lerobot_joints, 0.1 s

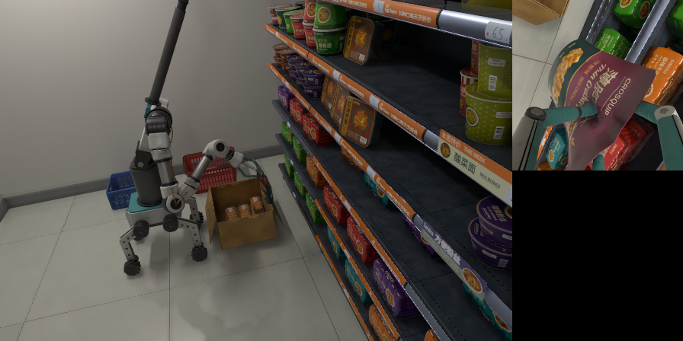R joints 24 26 -20 141 -1 -88 35, 642 -244 557, 70 -4 -72, 71 -5 70, 14, tips 0 -5 199, 15 10 200, -14 10 200. Torso joints 41. Base. Camera 428 -1978 1614, 9 86 -51, 98 -18 -12
{"j1.pos": 24.2, "j2.pos": 26.5, "j3.pos": -19.6, "j4.pos": 141.2, "j5.pos": -1.1, "j6.pos": -88.1, "j7.pos": 35.3, "grip.pos": 8, "thumb_x.pos": 0.0, "thumb_y.pos": -5.5, "thumb_z.pos": 199.0, "index_x.pos": 14.9, "index_y.pos": 9.7, "index_z.pos": 200.0, "middle_x.pos": -14.4, "middle_y.pos": 9.8, "middle_z.pos": 199.9, "t1.pos": 41.0, "forward.pos": 0.0, "left.pos": 0.0, "turn_left.pos": 0.0}

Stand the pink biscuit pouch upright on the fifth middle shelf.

{"j1.pos": 25.9, "j2.pos": 31.0, "j3.pos": -12.1, "j4.pos": 138.6, "j5.pos": 6.6, "j6.pos": -82.1, "j7.pos": 32.7, "grip.pos": 0, "thumb_x.pos": 0.0, "thumb_y.pos": -1.9, "thumb_z.pos": 198.1, "index_x.pos": 13.7, "index_y.pos": 8.0, "index_z.pos": 199.1, "middle_x.pos": -13.9, "middle_y.pos": 8.1, "middle_z.pos": 199.2, "t1.pos": 40.8, "forward.pos": 0.0, "left.pos": 0.0, "turn_left.pos": 0.0}
